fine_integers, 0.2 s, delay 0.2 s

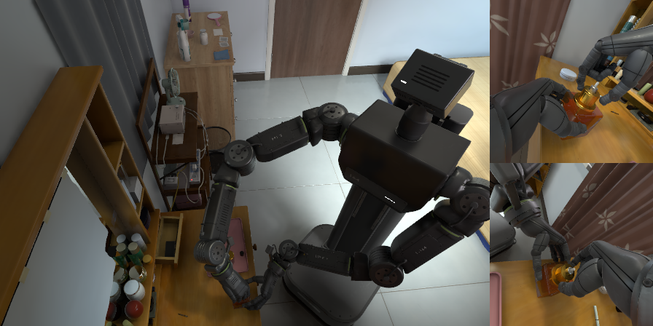R 566 -139 841, 0 -3 -100, -8 100 -3, 18, tips 13 18 105, 13 60 106, 5 36 62, -8 34 56, -18 33 50. L 549 -131 795, 72 -56 -41, -62 -78 -1, 52, tips 13 -10 105, 18 -75 107, 4 -74 106, -10 -75 103, -23 -72 92. Base. Camera 771 92 1805, -47 -46 -75, -70 72 0
56582,-13911,84083,1239,-31366,420,1779,1319,1778,10454,1292,6012,10580,517,3623,6214,-841,3405,5563,-1810,3269,5005,54895,-13139,79542,22424,-7869,14603,5201,1322,-1000,10478,1766,-7502,10682,364,-7420,10561,-1026,-7494,10290,-2251,-7233,9248,0,0,0

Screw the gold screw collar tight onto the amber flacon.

56375,-13726,84178,5590,-30865,111,1110,1228,2162,10462,1283,5365,10494,516,3643,6179,-843,3416,5556,-1772,3274,4966,54920,-13118,79399,22414,-7859,14593,3712,1307,-5186,9077,1721,-6286,10760,384,-5309,10092,-1003,-6966,10294,-2361,-7330,9216,1,2,-1
